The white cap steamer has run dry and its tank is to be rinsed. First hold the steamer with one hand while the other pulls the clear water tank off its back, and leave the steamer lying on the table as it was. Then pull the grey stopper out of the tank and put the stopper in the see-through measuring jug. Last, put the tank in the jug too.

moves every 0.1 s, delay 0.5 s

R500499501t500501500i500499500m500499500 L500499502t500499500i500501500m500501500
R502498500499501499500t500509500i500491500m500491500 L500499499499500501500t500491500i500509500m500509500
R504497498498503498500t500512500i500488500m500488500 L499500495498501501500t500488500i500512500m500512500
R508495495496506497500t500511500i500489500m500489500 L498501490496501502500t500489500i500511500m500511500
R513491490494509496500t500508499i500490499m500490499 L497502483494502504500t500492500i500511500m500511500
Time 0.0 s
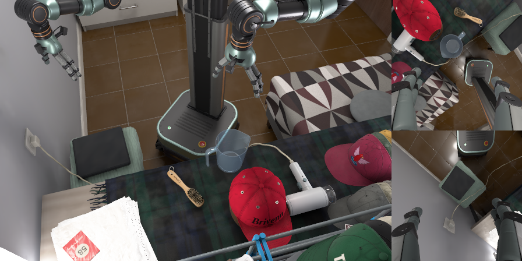C555 R371701454500600500586500449126t500425646i512574647m488574647e410668519 L526680414500600500414500551126t500575645i512426647m488426647e594634453

R518487485492513493500t500507500i500489500m500489500 L496503474492504506500t500493500i500504500m500504500
R522483481491517490500t500506500i500496500m500496500 L496504465489505508500t500494500i500504500m500504500
R525479479491520488500t500506500i500495500m500495500 L497504459487507509500t500495500i500504500m500504500
R527476478491523487500t500500501i500496500m500496500 L500505455486509508500t500500501i500505500m500505500
R526474478492525486500t500515501i500483500m500483500 L504506454486510507500t500484501i500517500m500517500
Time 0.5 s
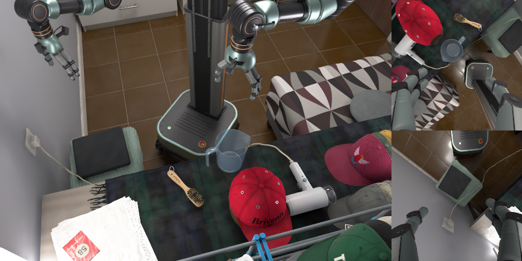C555 R374699452503600496582495443107t500437646i512561647m488561647e410668518 L525681410498600496415500552107t500563646i512438647m488438647e594634453

R524473479494525484500t500502500i500499500m500499500 L508506454486511507500t500499500i500501500m500501500
R521472481496524484500t500505499i500497500m500497500 L515506456486511505500t500483499i500513500m500513500
R518473483498524484500t500496499i500507500m500507500 L521507459487511504500t500506498i500493499m500493499
R517473484500525482500 L528508461488512502500
R515473485502525482500 L534507465490511501500
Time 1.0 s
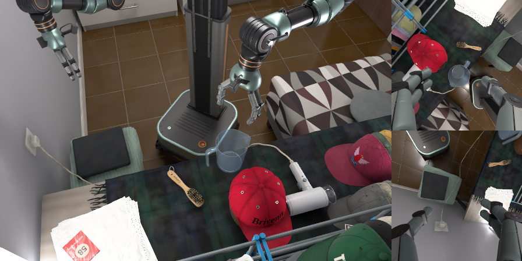C555 R388689440518595476552470420090t500444646i512551647m488551647e414668516 L524684387482595476422501563093t500556646i512446647m488446647e596631452

R512474486505525483500 L539507471492510499500i500496500m500496500
R509476487507524483500 L542506477493509498500t500502500
R508477487508523482500 L545506482494509497500
R506477488509523482500 L548504486496509497500
R504479489511522483500 L548503493498509496500
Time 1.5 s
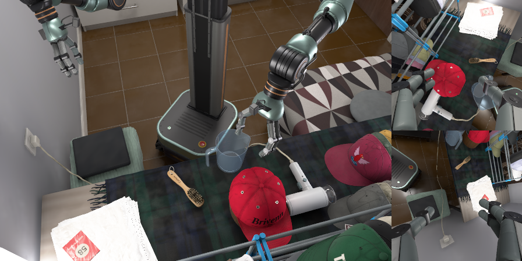C555 R400674429532587461499459409085t500448646i512550647m488550647e416665511 L536688363469586461438512577086t500552646i512449646m488449646e597627452

R502480490512522483500 L550502497499510495500
R501481491513521482500 L548501502499510496500
R499481493514521482500 L543500505500510496500
R497481494516520482500 L538499507500510496500
R496482494516519482500 L530499509501508497500
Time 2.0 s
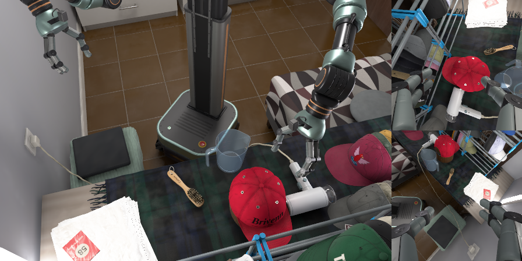C555 R405661421541581459449482416086t500448646i512551647m488551647e414659503 L561692352465584458452522585091t500555645i512446647m488446647e598623452

R495482495516518481500 L521499508501506498500
R494482498517518480500 L513499507501504499500
R494482499517516481500 L507498506500502499500
R494484501514513483500 L502498504
R494485502512511484500 L500498503
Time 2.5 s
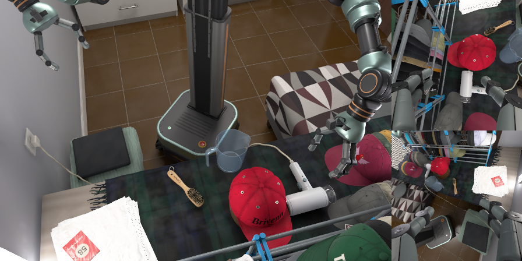C555 R406651416552578464422525442086t500448646i512551647m488551647e408650497 L585694353464586465470525592091t500555645i512446647m488446647e598622451

R495488502510509487500
R496491502507506491500
R497494502504503494500
R498496502502502497500
hold
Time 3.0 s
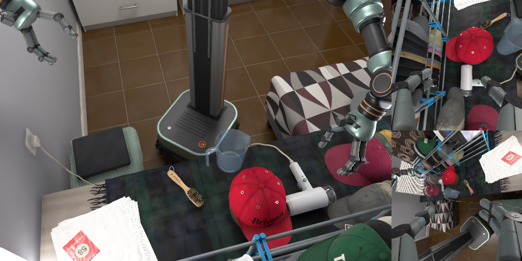C555 R403642414566568469425563479086t500448646i512551647m488551647e399640494 L590694355463587468475524594091t500555645i512446647m488446647e598622450

R500499502500500500500
hold
hold
hold
hold
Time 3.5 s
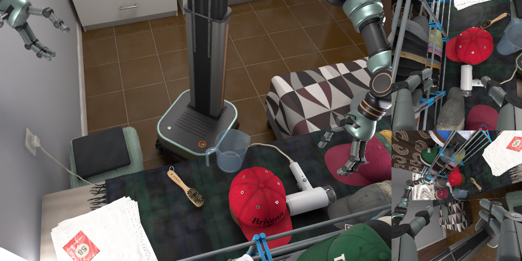C555 R401638414572562470433574493086t500448646i512551647m488551647e396636494 L590694355463587468475524594091t500555645i512446647m488446647e598622450

R500498504 L499497504
L499496505
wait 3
L500499503
R500502502 L500501503
R500506502e500506499 L500505503e499510499
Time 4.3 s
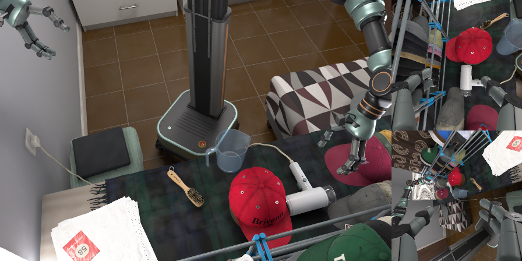C555 R402638414572562470433574492086t500448646i512551647m488551647e396637494 L590693355463587468475524594091t500555645i512446647m488446647e599621451

R500511502e500511499 L499510503e499515499
R500515502e500515499 L499514502e499519499
R499518502e500518499 L500517502e498522499
R499523502e500521500 L500522503e498527499
R500523502e500521500 L499522503e497527499
R500521502e500519500 L499520502e498525499
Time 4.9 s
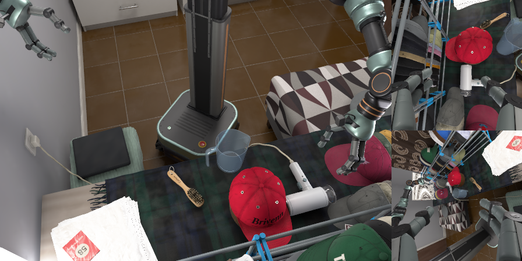C555 R402640414572562470433574493086t500448646i512551647m488551647e396638494 L590695356463587468475524594091t500555645i512446647m488446647e598622451

R500518502e500518499 L500517502e499522499
R500519502e500519499 L500518503e499522499
R500519502e500519499 L500518503e499522499
R500520502e500519499 L499520503e498524499
R500518502e500518499 L499518502e498522499
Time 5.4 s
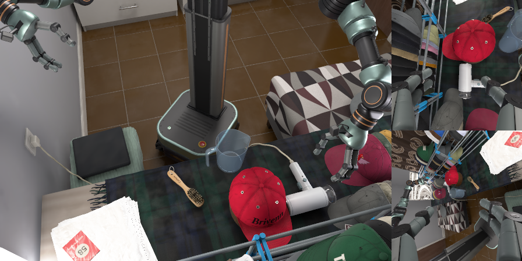C555 R402651414572562470433574493086t500448646i512551647m488551647e396649494 L590706356463587468475524594091t500555645i512446647m488446647e598634451

R499518502e500518499 L500517502e499521499
R499519502e500518499 L500517503e499521499
R500517502e500517499 L499516503e499520500
R500516502e500517499 L499516502e499520499
R500518501e500518499 L500517502e499522499
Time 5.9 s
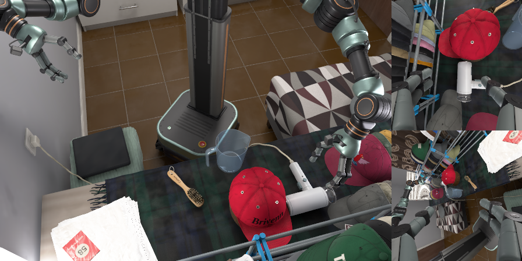C555 R402663414572562470433574493086t500448646i512551647m488551647e396660494 L590718356463587468475524594091t500555645i512446647m488446647e598645451

R500519501e500519499 L500518503e499522499
R500518502e500518499 L500517502e499521499
R500518502e500518500 L500517502e499522499
R499520502e500519500 L499519503e499523500
R499519502e500518499 L499518503e499522500
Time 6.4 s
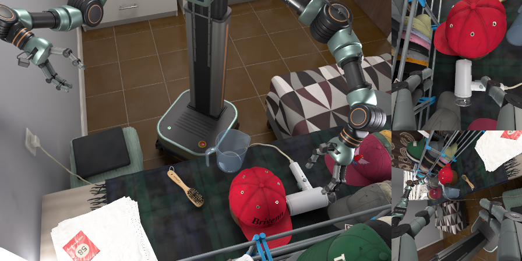C555 R402673414572562470433574493086t500448646i512551647m488551647e396670494 L590728356463587468475524594091t500555645i512446647m488446647e598656451

R500517502e500517499 L500516502e499520499
R500517502e500517499 L500516502e499520499
R500517502e500518499 L500516502e499520499
R500517501e500518499 L499517502e499521499
R500517501e500518499 L499516502e500520500
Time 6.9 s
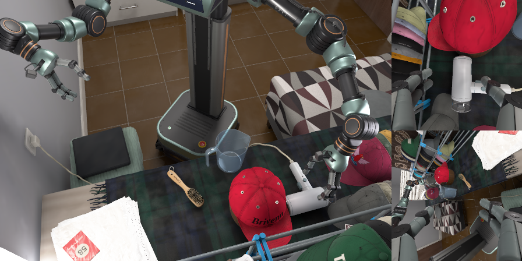C555 R402684414572562470433574493086t500448646i512551647m488551647e396681494 L590739356463587468475524594091t500555645i512446647m488446647e598667451

R500516502e499517498 L499514503e501517500
R500511502e499513498 L500509502e501512500
R499505502e499507499 L500504502e500509499
hold
L500499503
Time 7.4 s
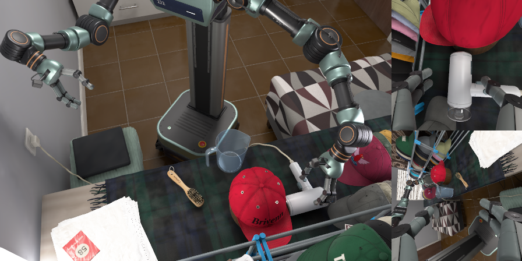C555 R402694414572562470433574493086t500448646i512551647m488551647e396692494 L590749356463587468475524594091t500555645i512446647m488446647e598677451

hold
hold
L499503501
L497507500
L494514498
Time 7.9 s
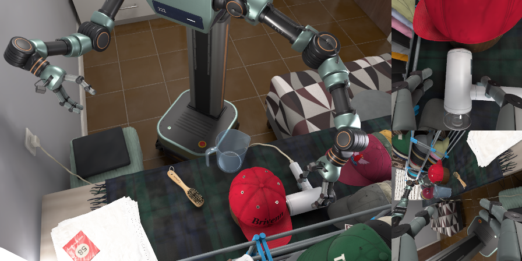C555 R401699414572562470433574492086t500448646i512551647m488551647e395698494 L590754356463587468475524594091t500555645i512446647m488446647e599682451

L492520496
L491524495
L491524495
L492520497
L494515499t500494500i500504500m500504500
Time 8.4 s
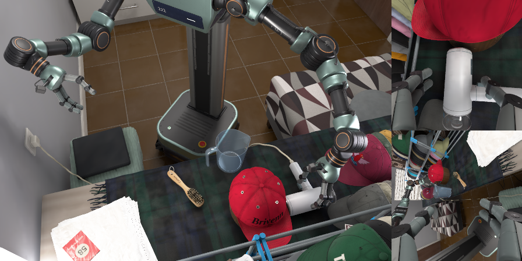C555 R401699414572562470433574493086t500448646i512551647m488551647e395698494 L589757355463587468475524594091t500555645i512446647m488446647e596687450

L497508500i500505500m500505500
L499503500i500505500m500505500
L500500501t500491500i500507500m500507500
Lt500501500i500501500m500501500
Lt500495500i500507500m500507500
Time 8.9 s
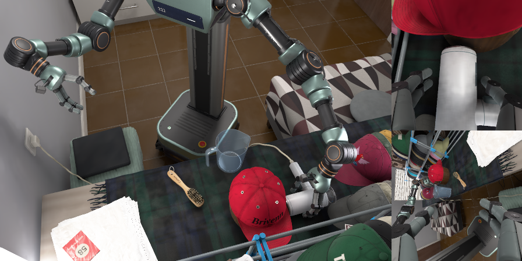C555 R401699414572562470433574493086t500448646i512551647m488551647e395698494 L585769352463587468475524594091t500555645i512446647m488446647e587697446

Lt500482498i500517499m500517499
Lt500496500i500507500m500507500
Lt500498500i500501500m500511500
Lt500488498i500509499m500508499
Lt500470493i500522496m500520496
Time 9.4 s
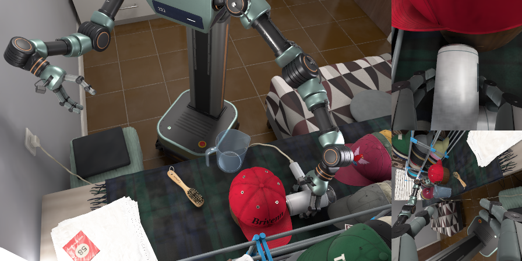C555 R401699414572562470433574493086t500448646i512551647m488551647e396698494 L584772351463587468475524594075t500546645i512453647m488453647e585699445

Lt500456484i500534491m500531491
Lt500456484i500535491m500532491
Lt500456483i500536490m500534490
hold
Li500537490
L500497502
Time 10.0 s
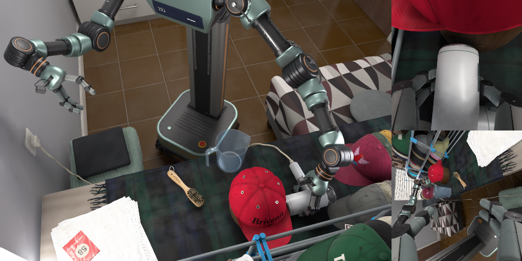C555 R401699414572562470433574493086t500448646i512551647m488551647e395698494 L584772351463587468475524594061t500540645i512460646m488463646e585699445

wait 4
L501496502
hold
hold
R500499502
hold
L500495502
L501492503
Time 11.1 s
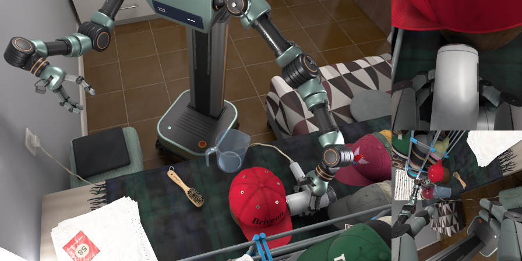C555 R401699414572562470433574493086t500448646i512551647m488551647e395698494 L585772351463587468475524594060t500539645i512460646m488463646e585699445

L503487504
L504480505
L505472504500501499500
L507462502499501497500
L507456498499501496500
L506452494498502495500
L503451491497502494500
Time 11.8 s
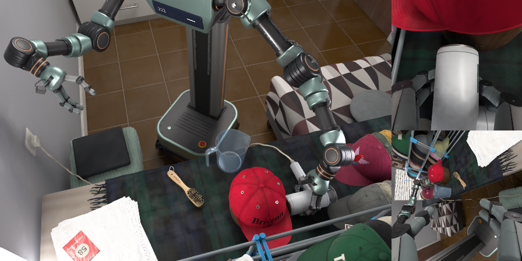C555 R402700414572562470433574493086t500448646i512551647m488551647e396698494 L585770352463587467475524594060t500539645i512460646m488463646e587698446

L500449489497502493500
L496446490497503492500
L490448493498503492500
L482450497498504493500
L474456502498506494500
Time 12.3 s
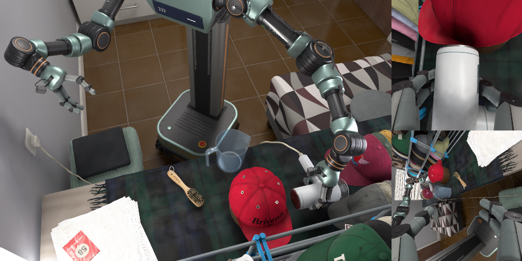C555 R402700414572562470433574493086t500448646i512551647m488551647e395698494 L589749349468588465478529593060t500539645i512460646m488463646e596683448

L468462507499507495500
L461469511500507496500
L456477515500509497500
L453484518501510498500
L453489521501510498500
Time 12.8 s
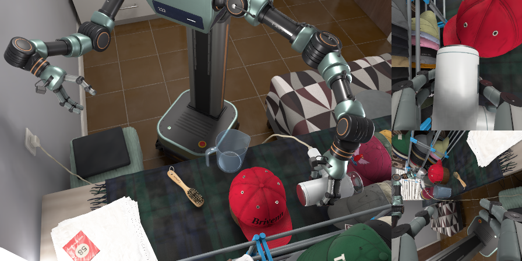C555 R402700414572562470433574493086t500448646i512551647m488551647e395698494 L585725343477589462486536592060t500539645i512460646m488463646e596676446

L453494523501510499500
L454497526502511500500
L455499528502512500500
L456501530502512500500
L457502531502512501500
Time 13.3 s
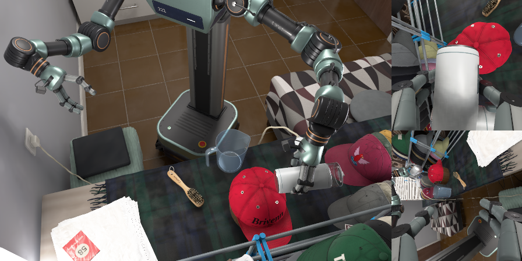C555 R402700414572562470433574493086t500448646i512551647m488551647e396698494 L563712347477590464503538593060t500539645i512460646m488463646e595676444

L458503532502512501500
L460503534502512501500
L461503535502513502500
L462503536501513502500
L464502538501513502500
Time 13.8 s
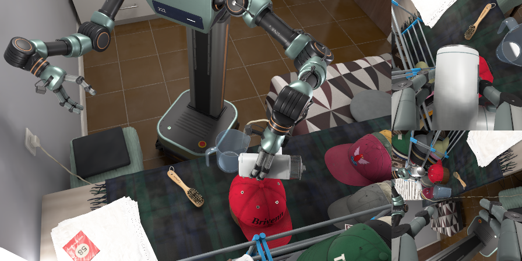C555 R402700414572562470433574493086t500448646i512551647m488551647e396698494 L537712358471591471522536591060t500539645i512460646m488463646e591684442

L465502539501514503500
L466501539501515503500
L466501540501515504500
L468500540500515504500
L468499542500516505500
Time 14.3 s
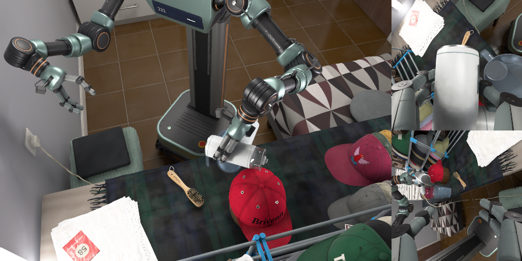C555 R402700414572562470433574493086t500448646i512551647m488551647e396698494 L512716377461590482543536583060t500539645i512460646m488463646e583697442

R501499501 L469498541500516506500
R503499498499502501500 L470497540499516506500
R507499494498504503500 L472496538498516507500
R511498490498506505500 L473495536498516508500
R516499486497507507500 L474495533497516508500
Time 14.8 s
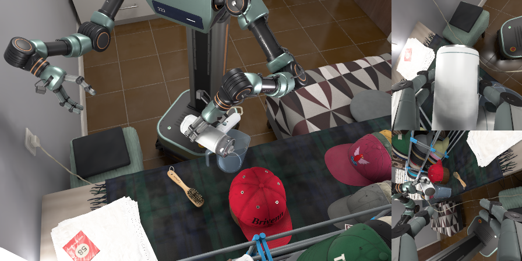C555 R401700414572562470433574493086t500448646i512551647m488551647e396698494 L494718396451587493559539570060t500539645i512460646m488463646e576708443

R521501483496508507500 L476495528496515508500
R523505484497506506500 L476495525496515509500
R520509489499503503500 L475495521495514510500
R514514496500499499500 L475496517494514509500
R509518504502495495500 L474497514494514509500
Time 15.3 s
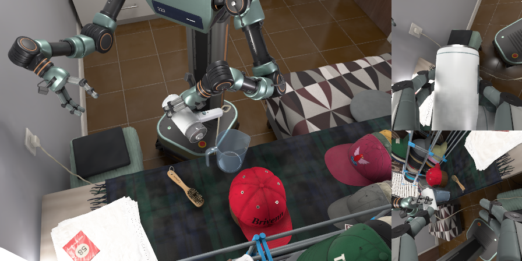C555 R405700410567565464429570495086t500448646i512551647m488551647e401700492 L475717418438578509572552546060t500539645i512460646m488463646e558724450

R503517509503493493500 L473499510493514509500
R499514510503492493500 L472503506492513509500
R498509510502493494500 L472506503491513508500
R499505508501496496500 L471508501490514508500
R499502505501498498500 L471511500491514507500
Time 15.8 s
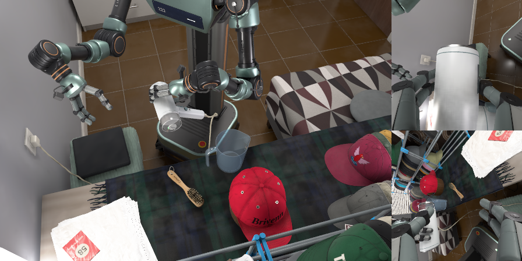C555 R415704403560568458424566498086t500448646i512551647m488551647e410704491 L462716428429568519571567523060t500539645i512461646m488464646e543732457

R500500503 L472514499491513505500
L474515499491512504500
L479512499492510504500
L485509500493508503500
L491505501495505501500
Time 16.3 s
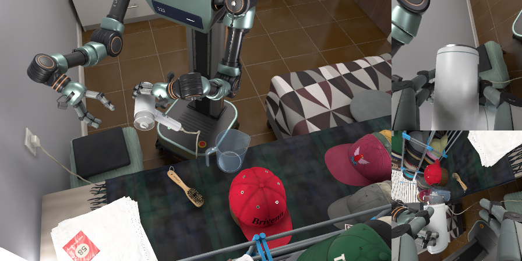C555 R415711408572562469433574493086t500448646i512551647m488551647e407704492 L445719430425559529560580494060t500539645i512461646m488464646e522736465

L496502501
hold
L501498501498500500500
hold
hold
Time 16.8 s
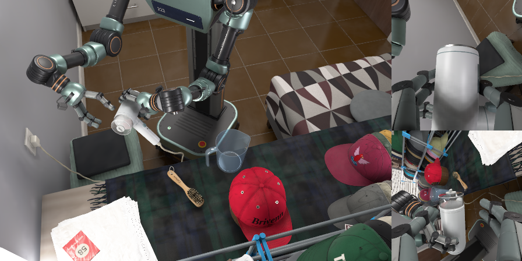C555 R415712408572562470433574493086t500448646i512551647m488551647e406704492 L432728429427557537550582471060t500539645i512461646m488464646e510734468

hold
L501497500
R501498501 L501498499
R502498501
hold
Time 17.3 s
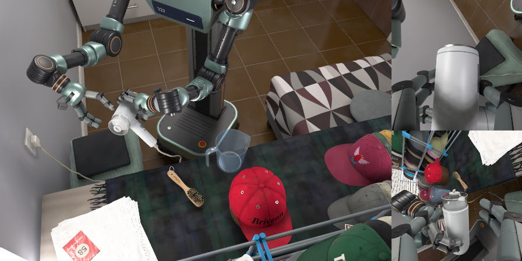C555 R415712408572562470433574493086t500448646i512551647m488551647e406704492 L431729430428558538549581468060t500539645i512461646m488464646e508733468

L502498501
hold
hold
hold
hold
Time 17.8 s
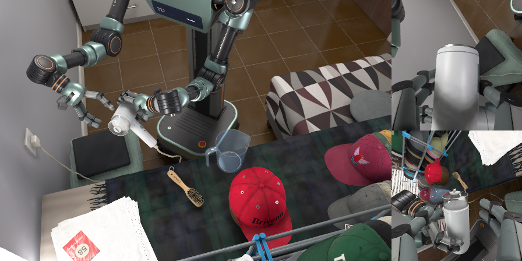C555 R415712408572562470433574493086t500448646i512551647m488551647e407704492 L431729429428558538549581469060t500539645i512461646m488464646e508733468

hold
hold
hold
R503501501
R506503499499499500500
